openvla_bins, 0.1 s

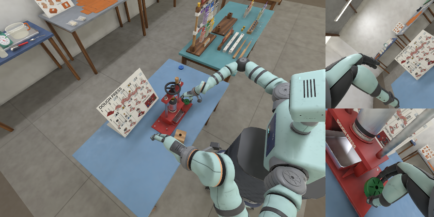R 182 -57 1174, 4 55 83, -94 -26 22, 43, tips 12 10 104, 18 65 106, 3 65 105. L 10 131 536, -29 31 91, 76 65 2, 81, tips 13 10 103, 18 -89 104, 3 -89 105. Base. Camera 1019, -5 -55 -83

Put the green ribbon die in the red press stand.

128 128 128 128 128 128 88 128 128 128 128 128 128 128 128 128 128 128 128 128 128 128 255 128 128 128 128 128 128 128 128 128 128 128 128
